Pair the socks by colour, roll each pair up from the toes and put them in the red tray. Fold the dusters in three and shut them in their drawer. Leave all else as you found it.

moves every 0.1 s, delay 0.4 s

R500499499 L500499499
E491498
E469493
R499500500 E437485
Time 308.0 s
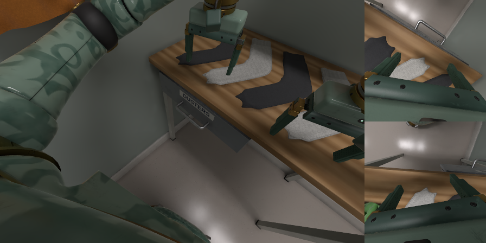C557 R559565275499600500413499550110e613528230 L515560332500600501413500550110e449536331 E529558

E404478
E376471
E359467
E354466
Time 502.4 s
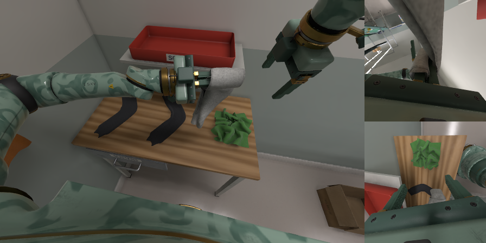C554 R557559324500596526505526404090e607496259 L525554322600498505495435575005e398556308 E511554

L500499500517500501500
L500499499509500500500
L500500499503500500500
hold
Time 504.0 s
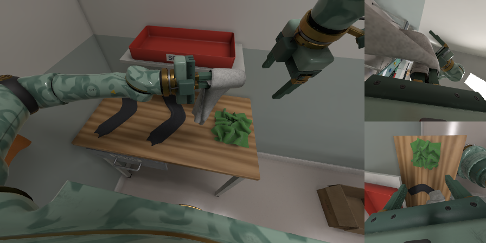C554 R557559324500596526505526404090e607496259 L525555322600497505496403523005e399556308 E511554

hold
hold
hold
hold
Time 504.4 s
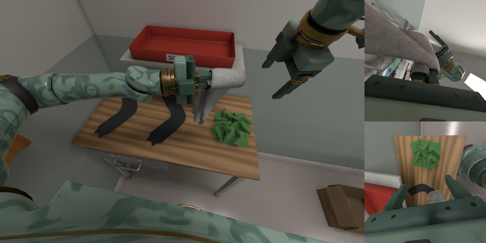C554 R557559324500596526505526404090e607496259 L525555322600497505496403523005e399556308 E511554

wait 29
L502504499502501502500
L505508498503502505500
L506512498504502507500
L506514499504502508500
L504515501504502509500
L502515503504501509500
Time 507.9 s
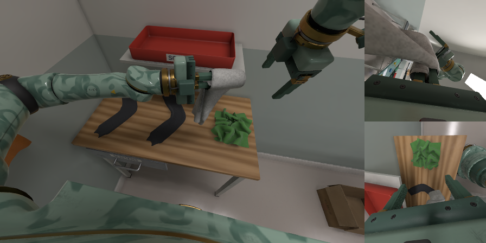C554 R557559324500596526505526404090e607496259 L525556321600499504498402521005e400554309 E511554

L501515504505501509500
L500515505505501509500
L498514507505500510500
L496514508506500510500
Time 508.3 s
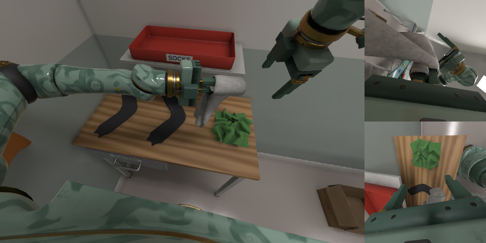C554 R557559324500596526505526404090e607496259 L528562322599510502510402516005e402546312 E511554

L495513509506500509500
L495510508504500507500
L496506505502499505500
hold
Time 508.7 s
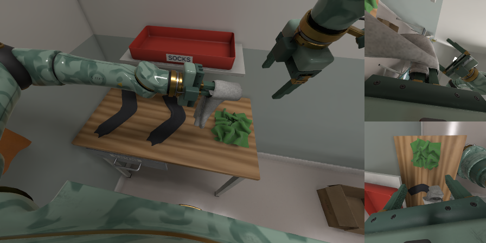C554 R557559324500596526505526404090e607496259 L527568324597523503523403508005e405537314 E511554

hold
hold
hold
hold
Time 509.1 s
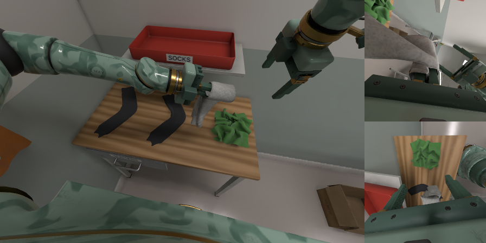C554 R557559324500596526505526404090e607496259 L526572327595531505531405504005e406532314 E511554

L500499499501501500500
L500499499507503500500
L500500499515505501500
L500500499524508501500
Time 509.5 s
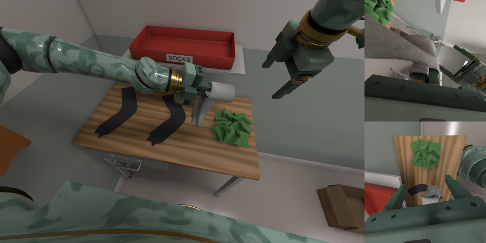C554 R557559324500596526505526404090e607496259 L526572327595531505531405504005e406532314 E511554

L500500499532511501500
L500500500537512502500
L499499500539513502500
L500499499540513502500
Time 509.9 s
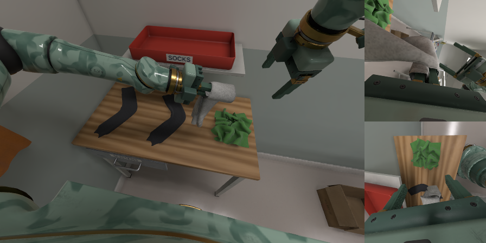C554 R557559324500596526505526404090e607496259 L526572327595531504531406488005e406532314 E511554

L500500500540513502500
L500499500540513502500
L500499499540514502500
L500500499540514502500
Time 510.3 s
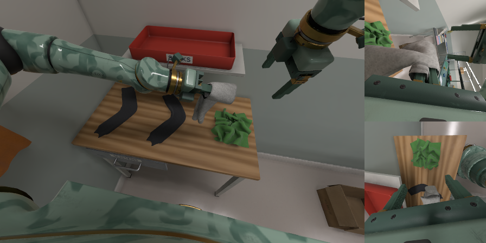C554 R557559324500596526505526404090e607496259 L526572327595531504526428436005e406532314 E511554

L500500500540513502500
L499499500540513502500
L500499499540513502500
L500500499540513502500
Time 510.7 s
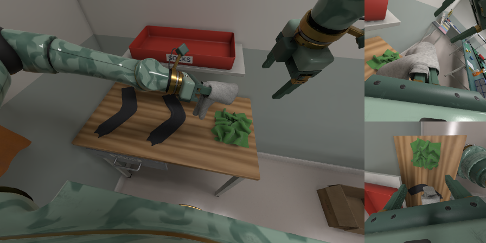C554 R557559324500596526505526404090e607496259 L526572327595531504511478403005e406533314 E511554

L500500499540514502500
L500499500540514502500
L500499500539513502500
L499499499538512502500e497509499
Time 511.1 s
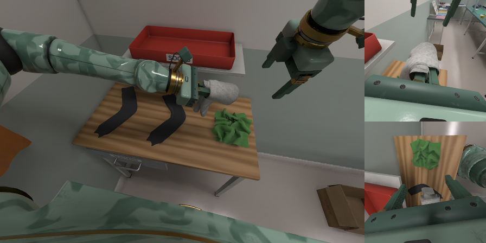C554 R557559324500596526505526404090e607496259 L526572327595531504492536407004e406532314 E511554

L500499499535512501500e497512498
L500500500528509501500
L500500500520507501500e500501500
L500500499511503501500e500503500
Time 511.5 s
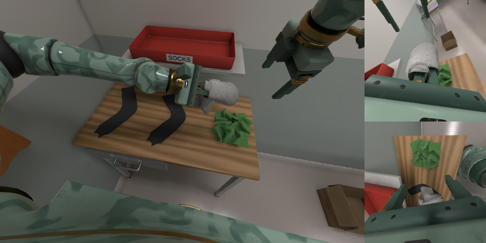C554 R557559324500596526505526404090e607496259 L526572327595531504476580446004e405535314 E511554

hold
hold
hold
hold
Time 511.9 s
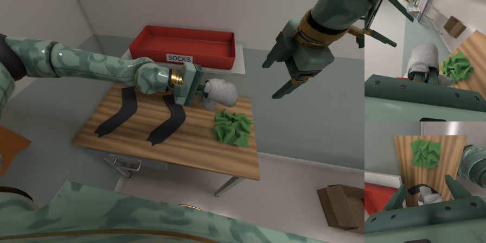C554 R557559324500596526505526404090e607496259 L526572327595531504470594481004e404537314 E511554

hold
hold
hold
hold
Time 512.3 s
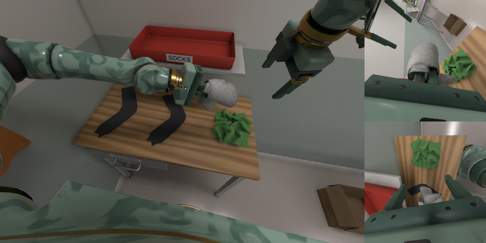C554 R557559324500596526505526404090e607496259 L526572327595531504470594482004e404537314 E511554

hold
L502492500503501496500e498506499
L504485500506502493500e497515498
L503488501512503494500e498514498
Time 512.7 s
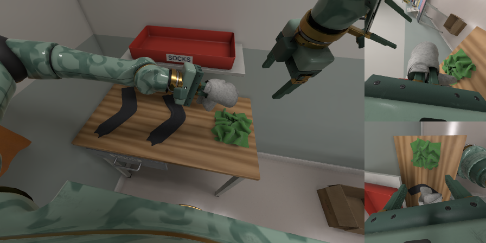C554 R557559324500596526505526404090e607496259 L526572327595531504470594482004e404537314 E511554

L501495500519505498500e498510498
L500499499528507501500e500507499
L500500499536509502500e499506499
L500500500541510502500
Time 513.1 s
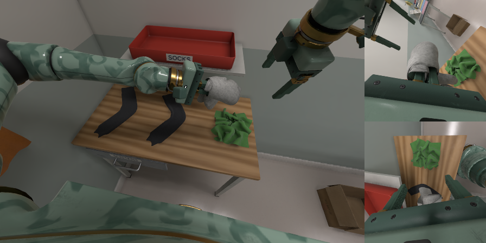C554 R557559324500596526505526404090e607496259 L527568327597525504475596488004e404540313 E511554

L500499500543511502500e498504499
L500499499543511503500
L499500500542511503500e499503499
L500500500536509502500
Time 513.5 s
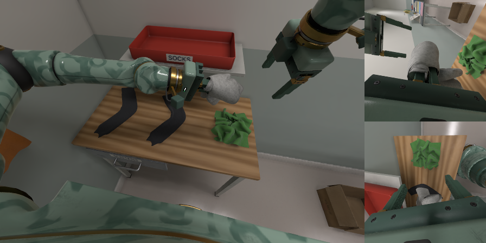C554 R557559324500596526505526404090e607496259 L527568327597524504476591533004e403543313 E511554

L500500499530507501500
L500499500527506501500e505472505
L499500500531508502500
L499499500538510503500e503482501
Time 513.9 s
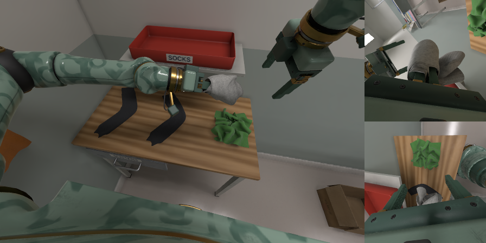C554 R557559324500596526504526404090e607496259 L527568327597525504483554582004e403544313 E511554

L500500499541511503500
L500499500542511502500
L500499500542510502500
L500500500541510502500
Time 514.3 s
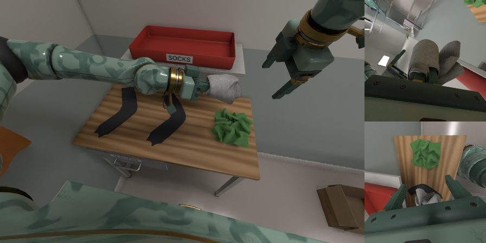C554 R557559324500596526505526404090e607496259 L527568327597524505492512599004e405535314 E511554

L500499500535509502500
L500499500527507502500
L500499499516504501500
L500500499506501500500
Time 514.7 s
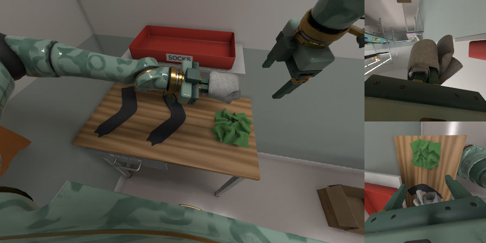C554 R557559324500596526505526404090e607496259 L527568327597524504508452588004e405536314 E511554

hold
hold
hold
hold
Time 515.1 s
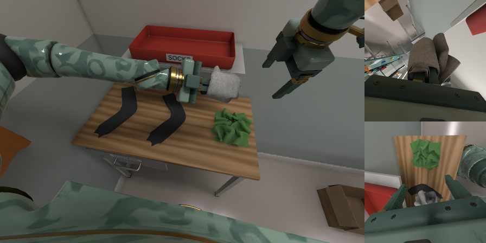C554 R557559324500596526505526404090e607496259 L527568327597524504516427566004e405536314 E511554

hold
R499499500500500500503
R493500501498500502500
R486501504497500504505
R478502506495500506500
R472503508493499508506
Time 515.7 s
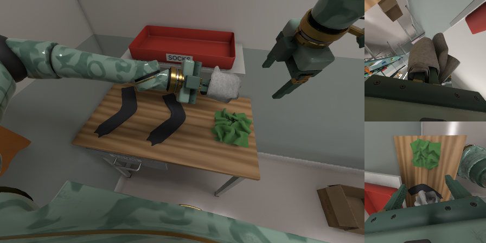C554 R557559324500596526504526404093e607496259 L527568327597524504515427566004e405536314 E511554

R469505507492499510500e487508519
R471507506492499511506e488510518
R474508504493499510500
R477509503494499509500
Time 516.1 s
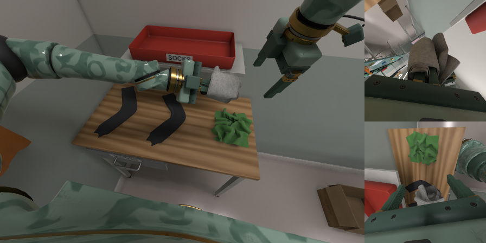C554 R549560327492598519503519402104e603498265 L527568327597524505515427566004e405536314 E511554

R480512502496500506500
R482517500
R485522498
R487525498
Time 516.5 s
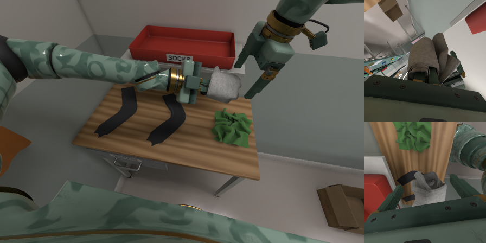C554 R538563329478597508502509400110e598502272 L527568327597524504515427566004e405537314 E511554

R491522497
R495516497
R498508498
hold
